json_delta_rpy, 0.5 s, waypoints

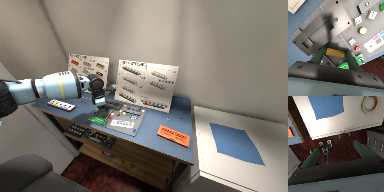R 415 -378 200, 0 0 -100, 0 -100 0, 110. L 532 407 24, 0 0 -100, -76 -65 0, 66. Base. Camera 194 28 472, 76 25 -60, 32 -95 0

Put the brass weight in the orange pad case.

{"right": {"position": {"x": -0.1, "y": 0.0, "z": 0.1}}, "left": {"position": {"x": 0.0, "y": 0.0, "z": -3.0}, "rotation": {"roll": 0.0, "pitch": -0.1, "yaw": 0.0}, "grip": 0.56}, "base": {"forward": -0.1, "left": 0.1, "turn_left": 0.0}}
